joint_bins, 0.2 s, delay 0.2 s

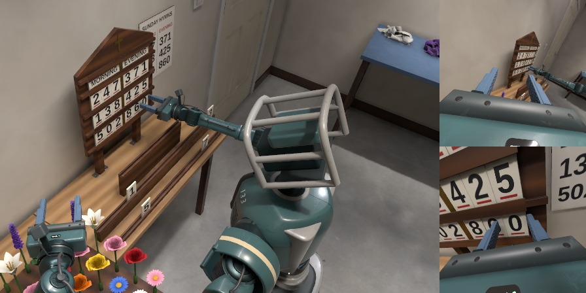R joints 41 40 -36 68 -8 -1 -120, 726 -354 235, 99 15 0, 15 -99 0, 58. L joints 103 97 -89 110 -18 37 -65, 461 334 479, 67 -74 -3, -74 -67 0, 62. Torso joints 362. Base. Camera -33 686 1212, 27 -68 -68, -87 -47 13

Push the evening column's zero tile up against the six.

110 139 139 154 127 119 130 186 128 128 128 128 128 128 128 144 128 128 128 128
